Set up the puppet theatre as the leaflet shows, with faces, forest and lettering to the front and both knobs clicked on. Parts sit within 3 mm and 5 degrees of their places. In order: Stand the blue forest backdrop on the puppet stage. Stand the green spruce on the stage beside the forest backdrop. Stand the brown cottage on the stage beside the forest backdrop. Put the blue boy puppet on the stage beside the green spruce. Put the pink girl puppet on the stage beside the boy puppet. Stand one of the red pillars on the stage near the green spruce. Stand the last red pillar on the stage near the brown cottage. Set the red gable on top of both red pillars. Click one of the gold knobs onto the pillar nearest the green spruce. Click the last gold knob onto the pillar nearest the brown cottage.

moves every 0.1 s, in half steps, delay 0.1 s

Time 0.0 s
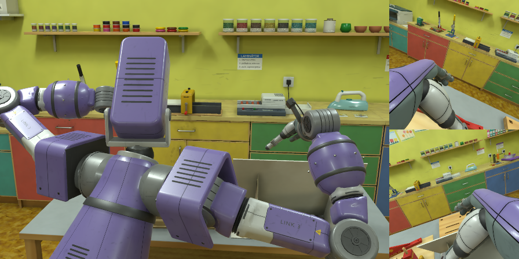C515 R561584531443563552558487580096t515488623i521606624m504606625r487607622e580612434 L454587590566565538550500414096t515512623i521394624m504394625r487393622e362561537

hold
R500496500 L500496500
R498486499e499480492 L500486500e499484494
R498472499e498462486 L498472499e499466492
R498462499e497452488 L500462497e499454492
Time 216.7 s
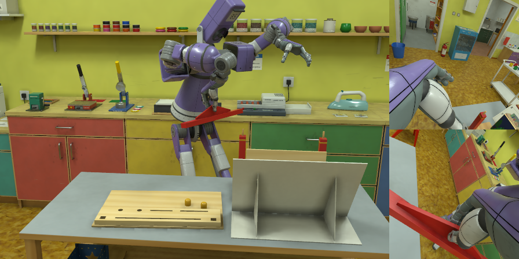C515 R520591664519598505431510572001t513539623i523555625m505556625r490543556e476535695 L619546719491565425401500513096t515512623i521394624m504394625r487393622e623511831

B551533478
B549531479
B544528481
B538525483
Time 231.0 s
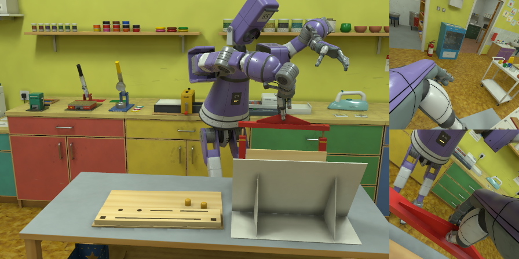C515 R591597654510599503512496599003t515537625i525555625m507555625r490543556e535541677 L646546683482565426403500523096t515512623i521394624m504394625r487393622e664511791

hold
R500500500499498502500
hold
hold
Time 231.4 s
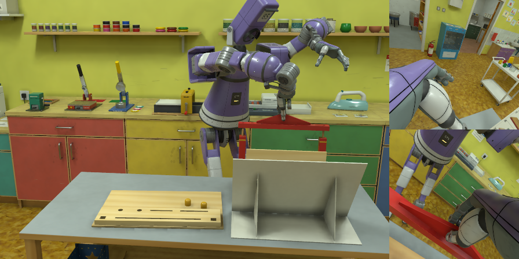C515 R591597654510600502510497599003t515537625i525555625m507555625r490543556e536541677 L646546683482565426403500523096t515512623i521394624m504394625r487393622e664511791

hold
hold
R499500502
hold
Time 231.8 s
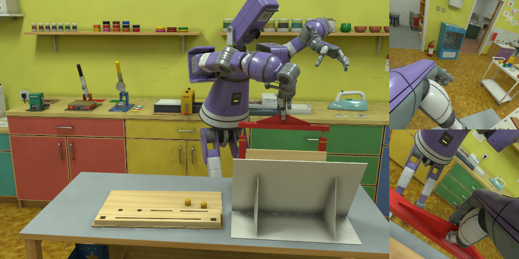C515 R591597654509600502510497600003t515537625i525555625m507555625r490543556e536541678 L646546683482565426403500523096t515512623i521394624m504394625r487393622e664511791

R500498503
hold
R501498506
hold
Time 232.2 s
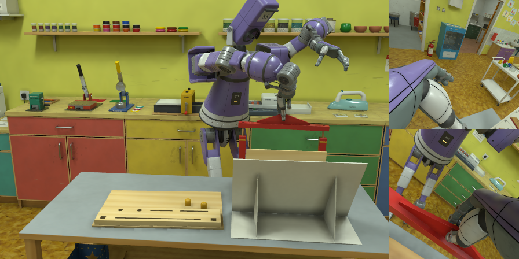C515 R591597655509600502509497600003t515537625i525555625m507555625r490543556e536541677 L646546683482565426403500523096t515512623i521394624m504394625r487393622e664511791

R500498503
hold
hold
hold
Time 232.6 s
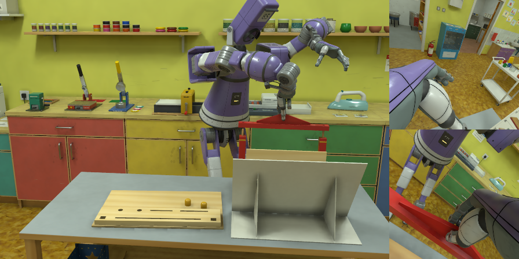C515 R591597656509600502509497600003t515537625i525555625m507555625r490543556e535540677 L646546683482565426403500523096t515512623i521394624m504394625r487393622e664511791

Rt504520492i497491496m499490495
hold
hold
R499500502
R499502502
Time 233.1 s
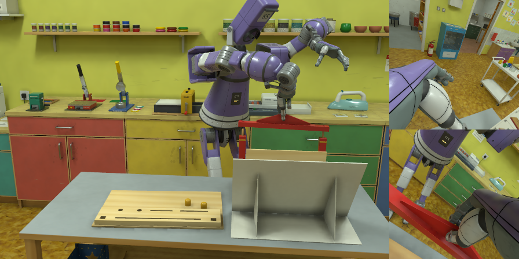C515 R591597656509600502509497600003t516538625i524556625m507555625r490543556e535540677 L646546683482565426403500523096t515512623i521394624m504394625r487393622e664511791

R500504500
R500506500
R500504500
R500502500
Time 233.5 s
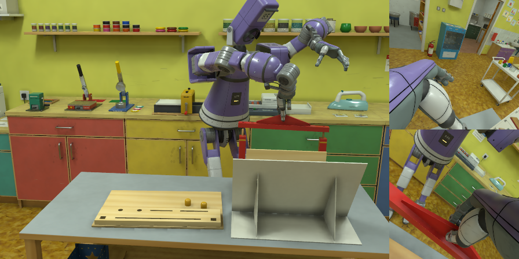C515 R591598656509600502510497600003t516538625i524556625m507555625r490543556e535541677 L646546683482565426403500523096t515512623i521394624m504394625r487393622e664511791

R500502500
R502500501499500502500
R502500501500500503500
R501500498500500503500
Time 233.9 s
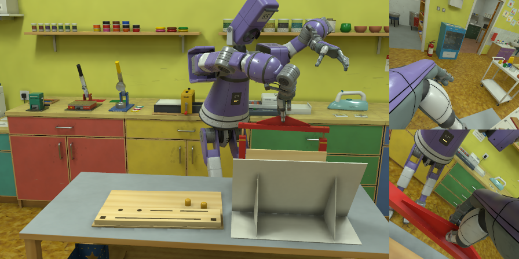C515 R591599656509600502510498600003t516538625i524556625m507555625r490543556e535541677 L646546683482565426403500523096t515512623i521394624m504394625r487393622e664511791

R501500498
hold
hold
hold
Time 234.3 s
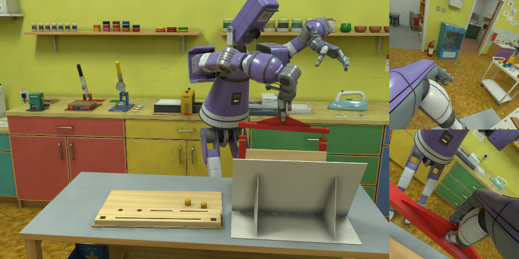C515 R591599656508600502510497600003t516538625i524556625m507555625r490543556e536542678 L646546683482565426403500523096t515512623i521394624m504394625r487393622e664511791

R500498497
R499498494
R499500492
R499500492
R499498492t502520492
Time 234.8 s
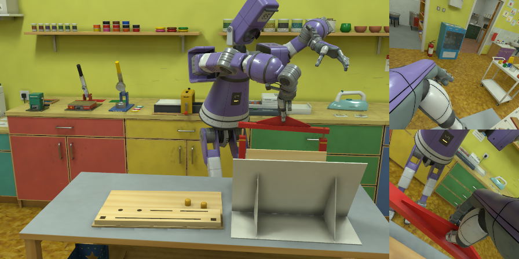C515 R591599655508600502510497600003t516538625i524556625m507555625r490543556e537543678 L646546683482565426403500523096t515512623i521394624m504394625r487393622e664511791

R497498493
R499498494
hold
hold
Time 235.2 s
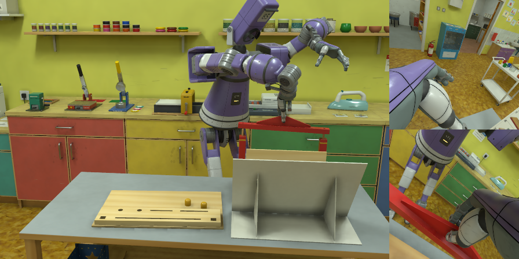C515 R591599653508600502510497600003t515538625i524556625m507555625r490543556e539544678 L646546683482565426403500523096t515512623i521394624m504394625r487393622e664511791

hold
hold
R500500500500498500500
hold
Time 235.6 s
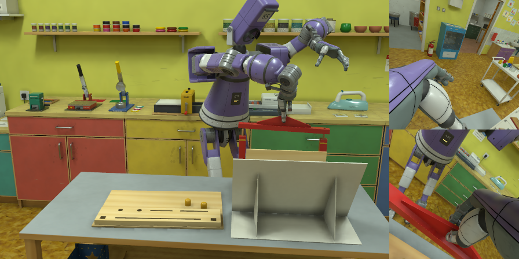C515 R591599653508600502510497600003t515538625i524556625m507555625r490543556e539544678 L646546683482565426403500523096t515512623i521394624m504394625r487393622e664511791

R500500500500498500500
R498498499500496500500
R500498500500496500500
R500498500500496500500
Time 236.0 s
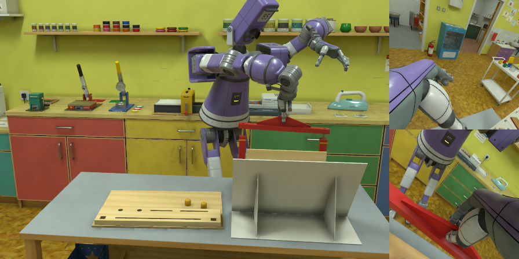C515 R591599653508600502507497600003t515538625i524556625m507555625r490543556e540545679 L646546683482565426403500523096t515512623i521394624m504394625r487393622e664511791

R500500500500496500500
R500500500
hold
hold
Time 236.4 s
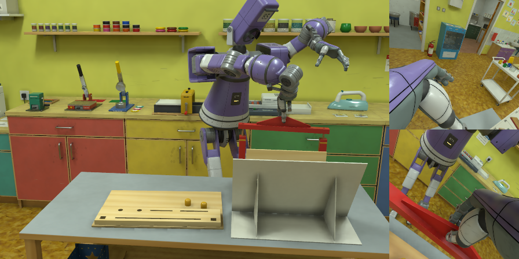C515 R591599653507600502505497600003t515538625i524556625m507555625r490543556e542545679 L646546683482565426403500523096t515512623i521394624m504394625r487393622e664511791

hold
R501498498e500510500
R500500500e498510496
R498502499e493506500
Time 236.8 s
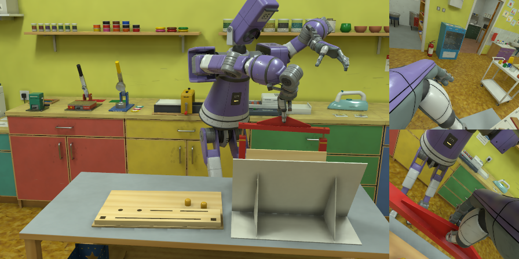C515 R591599653508600502505497600003t515538625i524556625m507555625r490543556e542546679 L646546683482565426403500523096t515512623i521394624m504394625r487393622e664511791

R498502499500500497500
R497504500
R497504500500500497500
hold
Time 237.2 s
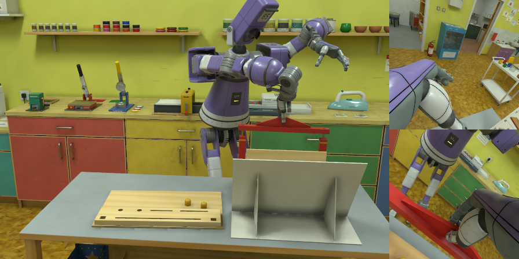C515 R590600653509600502505497600003t515538625i524556625m507555625r490543556e540547678 L646546683482565426403500524096t515512623i521394624m504394625r487393622e664511791

R500500500
hold
hold
R499502502
R499504502
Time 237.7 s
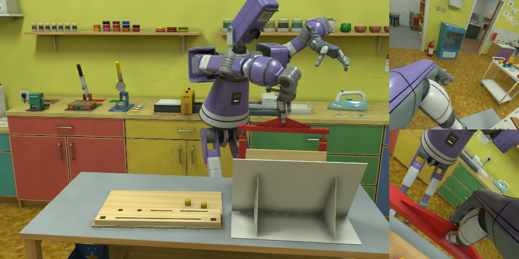C515 R590600652510600502505498600003t515538625i524556625m507555625r490543556e539547678 L646546683482565426403500523096t515512623i521394624m504394625r487393622e664511791

R500508500
R500512500498500499500
R500514500
R499514502
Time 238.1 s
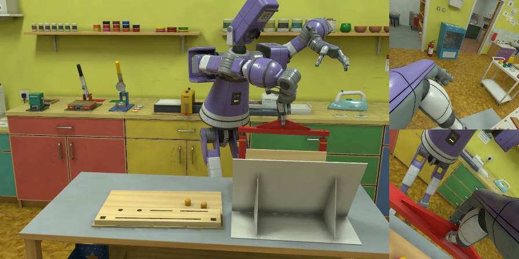C515 R590602653510600501505498600003t515538625i524556625m507555625r490543556e538547677 L646546683482565426403500523096t515512623i521394624m504394625r487393622e664511791

R499514502
R500512500
R500510500498500499500
R500508500t501515494i499493498m499493497
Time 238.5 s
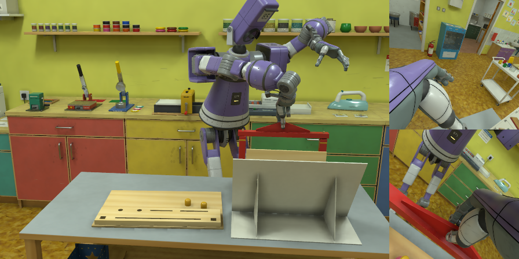C515 R590605653510599501505498600003t515538625i524556625m507555625r490543556e537549677 L646546683482565426403500523096t515512623i521394624m504394625r487393622e664511791

Rt500505498i500498499m500498499
Rt500499500i500501500m500501500
Rt500499500i500502500
Rt500499500i500502500m500502500
Rt500498500i500502500m500503500
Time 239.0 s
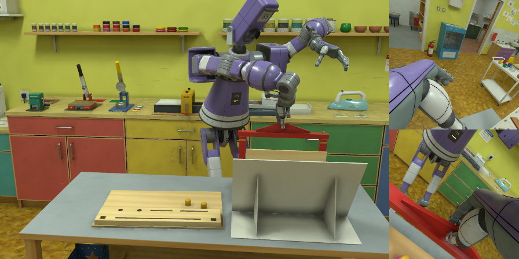C515 R590606653510599501505499600006t515535625i524557625m507556625r490543556e537549677 L646546683482565426403500523096t515512623i521394624m504394625r487393622e664511791

Rt500494500i500505500m500507500r500499502
Ri500505500r500499505
Rt500497500r500497507
Rr500498507
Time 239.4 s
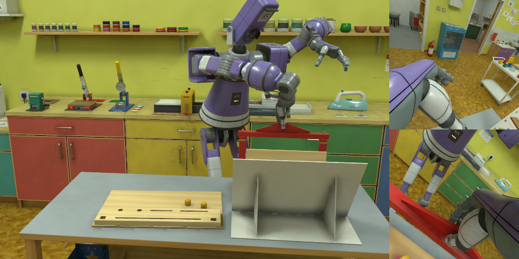C515 R590606653510599501505499600016t515531625i524562625m507562625r490542558e537549677 L646546683482565426403500523096t515512623i521394624m504394625r487393622e664511791

R500498500
R500492500r500500503
R500484500
R497470500500498500500
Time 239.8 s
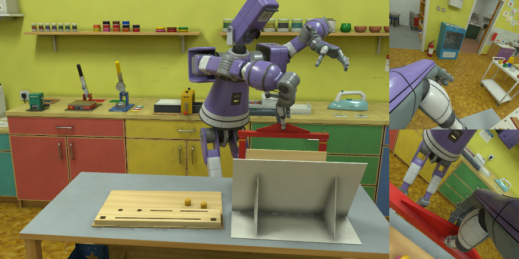C515 R590605653510599501505499600018t515530625i524563625m507563625r490540565e537549677 L646546683482565426403500523096t515512623i521394624m504394625r487393622e664511791

R493456503497496500500t500497499i500503500m500503500
R483446503491492499500t500492499i500508500m500508500
R473446503485486497500t500488500i500512500m500512500
R464452506479480495500
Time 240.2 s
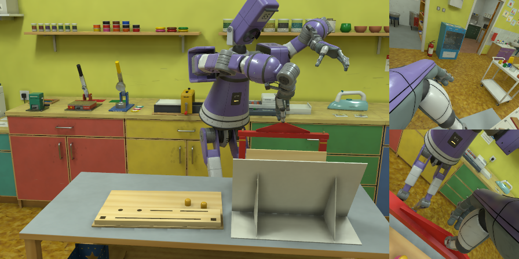C515 R589597653511599498501502600023t515528624i524566625m507566625r490540566e533542676 L646546683482565426403500524096t515512623i521394624m504394625r487393622e664511791

R457456506475474494500
R454458506475474494500
R454458506475474494500
R454458506475474494500e432450516
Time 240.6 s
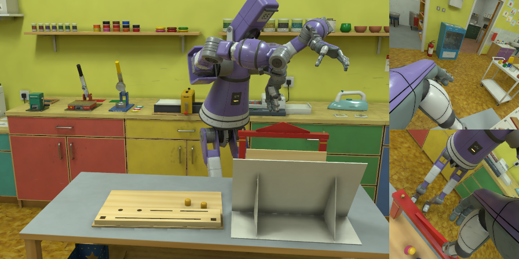C515 R581588653516597484487518597042t515519624i524575625m507575625r490540566e518529676 L646546683482565426403500524096t515512623i521394624m504394625r487393622e664511791

R453460508475474494500e432452520
R455464507476476495500
R459466505478476497500
R469474502482482497500
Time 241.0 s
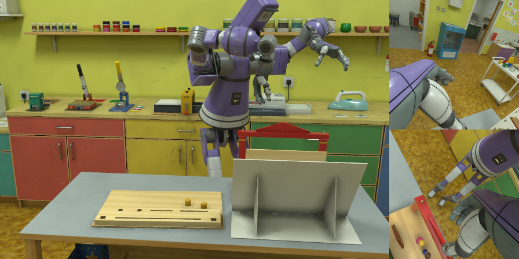C515 R570578654527591468468540586043t515518625i524576625m507576625r490540566e503519679 L646546683482565426403500524096t515512623i521394624m504394625r487393622e664511791

R480482500490488497500
R490490500496494499500
hold
hold
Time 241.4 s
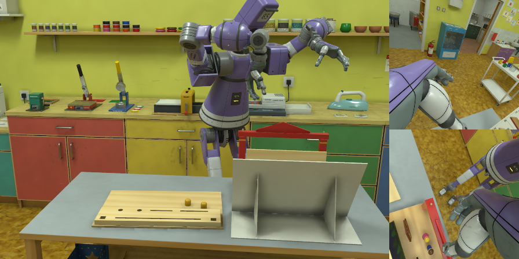C515 R565573654532587462460549578043t515518625i524576625m507576625r490540566e496517682 L646546683482565426403500524096t515512623i521394624m504394625r487393622e664511791

hold
R489514492500494503500
R476528483501486506500
R459546471501478508500
R450558464500470510500
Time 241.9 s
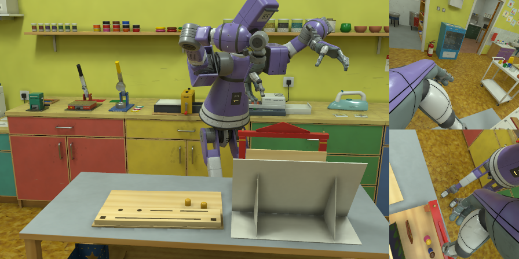C515 R563575653532587463457548576043t515518625i524576625m507576625r490540566e496518681 L646546684482565426403500523096t515512623i521394624m504394625r487393622e664511791

R442566461501464513500
R443566459500464514500
R443566459500466514500e490524493
R443566459500466514500
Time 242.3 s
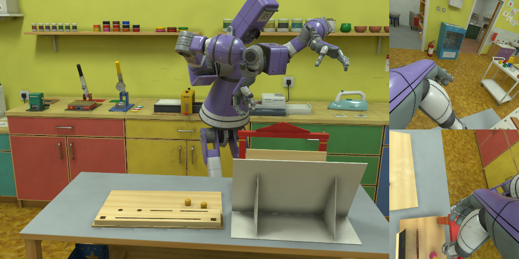C515 R551590644532591473433542562043t515518625i524576625m507576625r490540566e492526678 L646546683482565426403500524096t515512623i521394624m504394625r487393622e664511791

R440568460500464514500
R440568460501464513500
R441566458501464513500
R441568458500464514500
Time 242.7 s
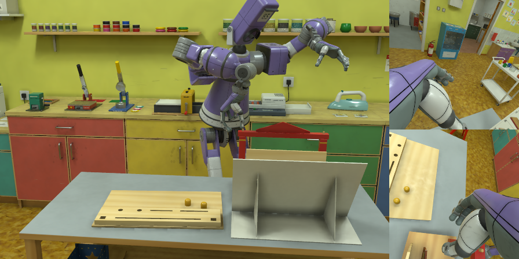C515 R538605636529594482416534542043t515518625i524576625m507576625r490540566e490532677 L646546683482565426403500524096t515512623i521394624m504394625r487393622e664511791

R443568459498466513500
R443568459498464513500e486544495
R445566460500464514500e488546496
R443568459501464513500e488552496
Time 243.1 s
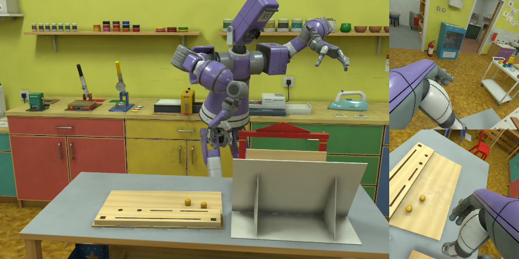C515 R525620627523597489404524516043t515518625i524576625m507576625r490540566e488541675 L646546683482565426403500523096t515512623i521394624m504394625r487393622e664511791

R443568459501464513500e490552497
R443568459498466513500
R444568458498466513500e493550503
R443570459498464513500
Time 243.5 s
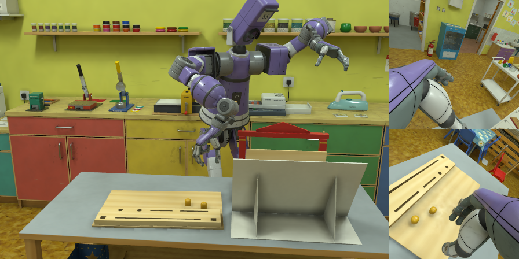C515 R512635618515599495402514490043t515518625i524576625m507576625r490540566e486551674 L646546683482565426403500523096t515512623i521394624m504394625r487393622e664511791

R443568459498464513500
R446566459498464513500
R454562465499468512500e508550503
R459560471499474509500e507552505
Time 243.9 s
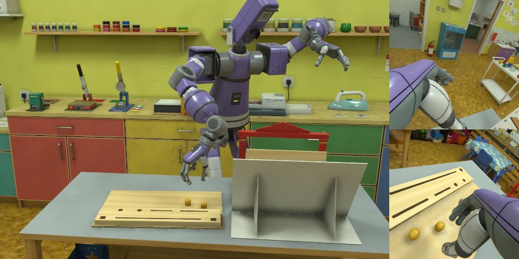C515 R499650609505600498407504464043t515518625i524576625m507576625r490540566e487562675 L646546683482565426403500523096t515512623i521394624m504394625r487393622e664511791

R477544481499484504500
R491526491499492502500
R498512496497498500500
hold
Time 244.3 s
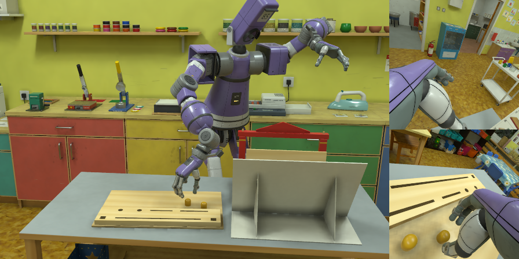C515 R493659605501600499413501451043t515518625i524576625m507576625r490540566e488570675 L646546683482565426403500524096t515512623i521394624m504394625r487393622e664511791

hold
hold
R501508498
R503516500
R502526501
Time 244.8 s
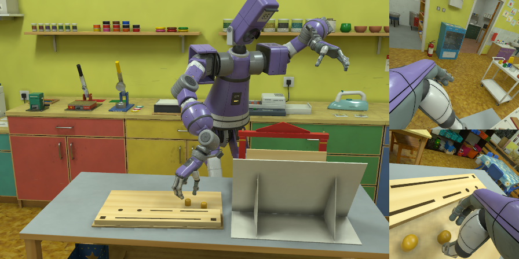C515 R493660605501600498413500451043t515518625i524576625m507576625r490540566e489571675 L646546683482565426403500523096t515512623i521394624m504394625r487393622e664511791

R500528500
R500524500
R500516500
hold
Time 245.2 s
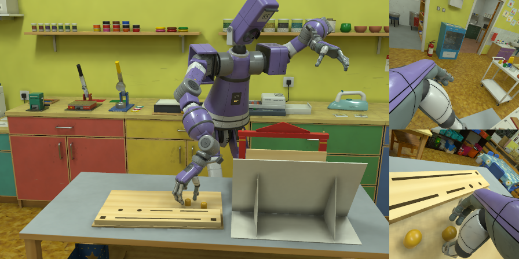C515 R493666605501600498413500451043t515518625i524576625m507576625r490540566e492575676 L646546683482565426403500523096t515512623i521394624m504394625r487393622e664511791

hold
hold
R500500500t500506500i500496500m500495500
hold
Rt500506500i500496500
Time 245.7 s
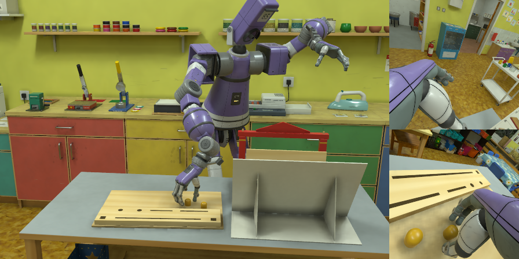C515 R493667605501600498413500451041t515519625i524575625m507575625r490540566e492576676 L646546683482565426403500523096t515512623i521394624m504394625r487393622e664511791

Rt500505500i500496500m500495500
Rt500504500i500496500m500495500
Rt500504500i500496500
Rt500505500i500496500m500495500
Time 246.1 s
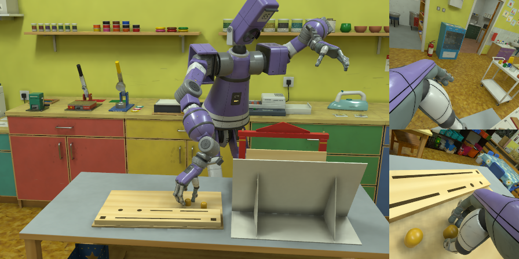C515 R493667605501600498413500451028t515526625i524569625m507568625r490540566e492576676 L646546683482565426403500523096t515512623i521394624m504394625r487393622e664511791

Rt500505500i500496500m500495500
Rt500505500i500496500
Rt500500499i500496500m499500500
Ri500496501m500501500
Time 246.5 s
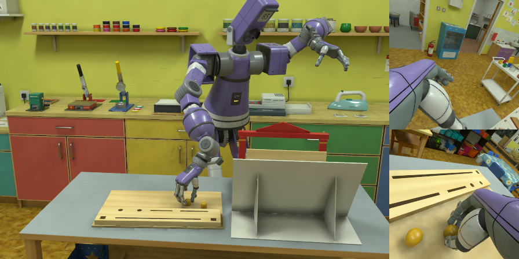C515 R493667605501600498413500451019t515530625i524565625m507564626r490540566e492576676 L646546683482565426403500523096t515512623i521394624m504394625r487393622e664511791

Rt500504499i499500500m500498499
Rt500510498i499499499m500495499r500500499
Rt501511498i499498499r500500497
R500496500t501511497i499496498m500495498
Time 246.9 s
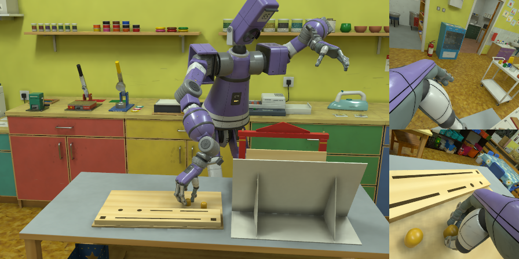C515 R493667605501600498413500451018t515530624i524564626m506564625r490540565e492576676 L646546683482565426403500523096t515512623i521394624m504394625r487393622e664511791

R500490500i499495498m500494497r500500497
R500476500r500500497
R503460500t500511497
R510444503r500500497
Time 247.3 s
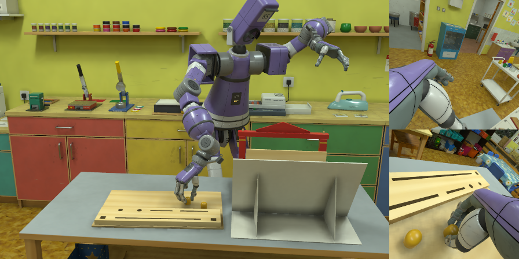C515 R493666605501600498413500451017t515532624i524564625m506564625r490540562e491574676 L646546683482565426403500524096t515512623i521394624m504394625r487393622e664511791

R523432506r500501497
R535420510t501512497m500494498
R547416514t501513497i499495499m499493498r500501498
R554414517t501514496i499494499m499492497r500501498
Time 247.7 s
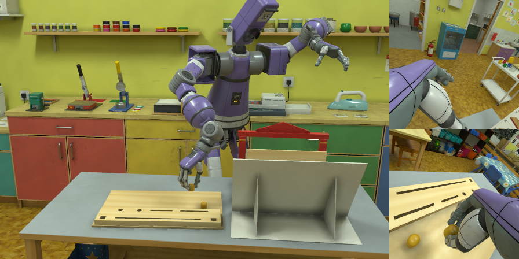C515 R498650606501600498413500451017t515532624i523564625m506564625r490541558e486563675 L646546683482565426403500524096t515512623i521394624m504394625r487393622e664511791

R557414516
R557416516r500501499
R559414517
R557416516
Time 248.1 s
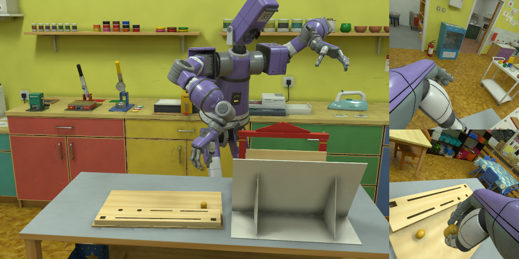C515 R510631610501600498413500451017t515532624i523564625m506564625r490542556e485553675 L646546683482565426403500523096t515512623i521394624m504394625r487393622e664511791

R557416516
R557416516e527454497
R551422514
R543434511
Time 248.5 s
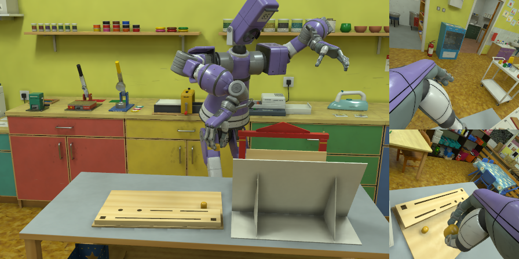C515 R522612614501600498413500451017t515532624i523564625m506564625r490543556e489543674 L646546683482565426403500523096t515512623i521394624m504394625r487393622e664511791

R531454508
R518472506
hold
R503498500
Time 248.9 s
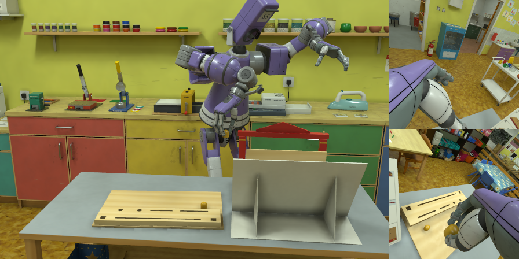C515 R529601616501600498413500451017t515532624i523564625m506564625r490543556e493538674 L646546683482565426403500523096t515512623i521394624m504394625r487393622e664511791

hold
hold
B500500503
B499501512
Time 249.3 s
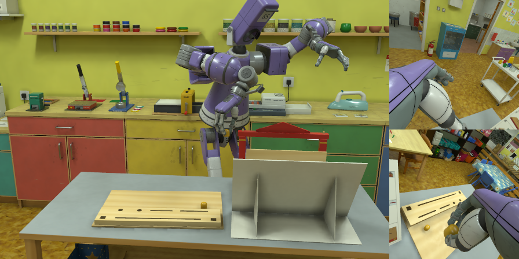C515 R530601616501600498413500451017t515532624i523564625m506564625r490543556e493538674 L646546683482565426403500523096t515512623i521394624m504394625r487393622e664512791

B498503525
B497504539
B496506550
Rt500513496i499493498 B495507559
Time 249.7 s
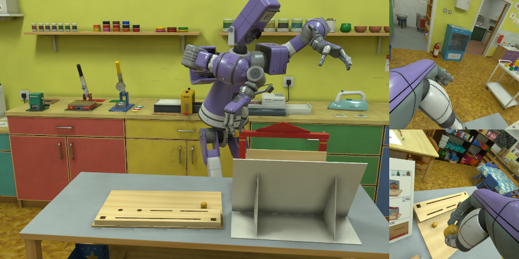C515 R542601616501600498416500445017t515532624i523564625m506564625r490543556e501538672 L653546691488565425401500516096t515512623i521394624m504394625r487393622e664512800

B495507567
B494507572
B494508573
B494508573
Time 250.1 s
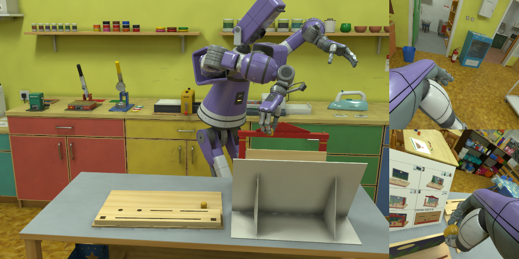C515 R577601621501600499429500430016t515532624i523564625m506564625r490543556e526538667 L670546717503565424400500497096t515512623i521394624m504394625r487393622e659512826

B495507570
B495507567
B495507559
B496506549
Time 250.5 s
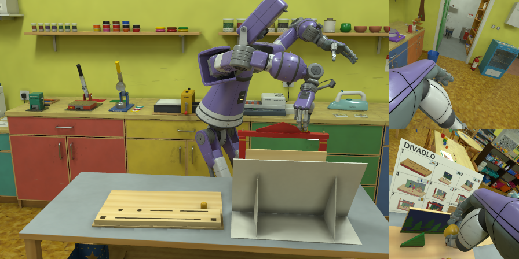C515 R608601632501600499444500417016t515532624i523564625m506564625r490543556e552538668 L681546744517565426403500478096t515512623i521394624m504394625r487393622e648512851

B497504536
B498502524
B499501512
hold
